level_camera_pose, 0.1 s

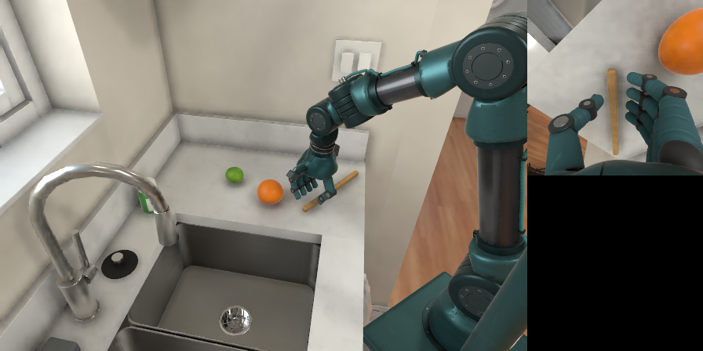R 129 682 769, -5 100 5, -67 -7 74, 32, tips 0 -26 144, 35 24 146, 12 24 146, -12 24 146, -35 24 146. Camera 1643, -1 63 78, 100 1 0
R532670442495600505433493574032t500500500i500500500m500500500r500500500l500500500

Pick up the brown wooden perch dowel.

R533675445495600506433493574032
